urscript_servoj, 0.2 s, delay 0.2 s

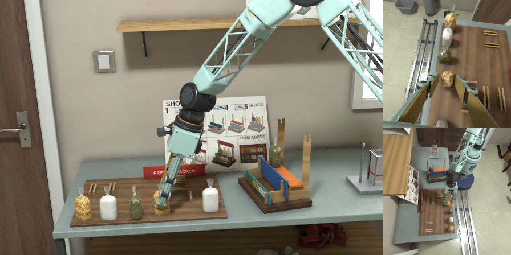R joints 57 36 104 27 25 -56, 551 -683 76, 32 -15 -93, -41 -91 0, 55. Torso joints 16. Base. Camera 1064 609 743, -41 -86 -31, -90 44 -3
servoj([0.9936, 0.6294, 1.8140, 0.4727, 0.4302, -0.9722])
rq_move(176)
set_torso([0.016])
set_base([0.000, 0.000, 0.0000])

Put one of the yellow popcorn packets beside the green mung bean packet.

servoj([0.9937, 0.6289, 1.8130, 0.4713, 0.4324, -0.9708])
rq_move(209)
